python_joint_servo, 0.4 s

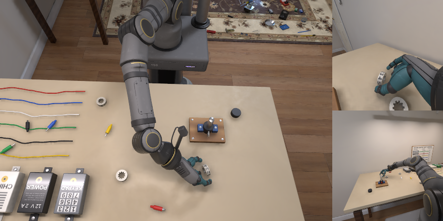R joints 24 68 43 57 19 48 -30, 636 141 29, -28 65 -71, 92 40 0, 36, tips 13 6 104, 13 73 105, 5 37 63. Torso joints 470. Base. Camera 786 17 677, -48 0 -88, -4 100 2
arm.servo_j([0.415, 1.195, 0.752, 0.987, 0.335, 0.832, -0.517])
arm.gripper.move(0.036)
arm.move_thumb(0.013, 0.006, 0.104)
arm.move_index(0.013, 0.073, 0.105)
arm.move_middle(0.005, 0.037, 0.063)
torso.move(0.470)
base.move(0.000, 0.000, 0.000)

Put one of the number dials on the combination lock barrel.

arm.servo_j([0.417, 1.202, 0.754, 1.008, 0.337, 0.808, -0.530])
arm.gripper.move(0.034)
arm.move_thumb(0.013, 0.009, 0.104)
arm.move_index(0.013, 0.070, 0.105)
